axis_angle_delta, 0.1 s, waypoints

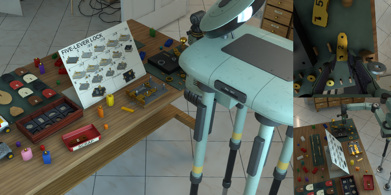R 589 -418 825, 0 0 -100, -25 -97 0, 31. Base. Camera -488 1015 1960, 56 -54 -63, -70 -71 0

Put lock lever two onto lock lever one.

position: 0.0 0.6 5.0; rotation: -0.64 0.61 0.47 0.1; gripper: 2.2
base: 0.0 0.0 0.0
